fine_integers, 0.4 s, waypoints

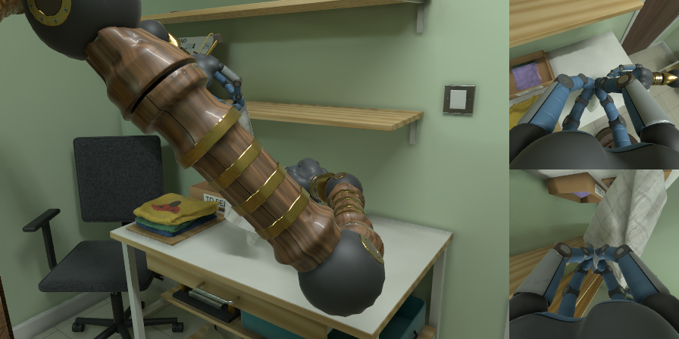R 739 -74 249, 46 87 -18, -60 45 66, 4, tips 0 -12 176, 9 0 174, 1 11 175, -11 -3 175. L 693 46 459, 66 -38 -65, 12 -80 58, 3, tips 0 13 176, 11 1 175, 2 -10 175, -10 3 174. Base. Camera -221 -721 617, 76 59 -28, 61 -79 -4
73865,-7406,24918,-3380,19146,12859,357,0,-1240,17578,909,13,17449,59,1076,17484,-1053,-308,17511,69338,4605,45887,24122,4359,8563,255,0,1263,17562,1149,63,17513,222,-952,17480,-986,272,17437,0,0,0

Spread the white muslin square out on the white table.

74996,-9678,26425,-5956,20122,12649,0,0,447,16457,-1545,-49,15591,-12,-1491,15607,1532,28,15672,67372,3599,44998,24143,4383,8790,0,0,-377,16468,-1450,40,15693,3,1566,15674,1462,-20,15668,-23,-16,0
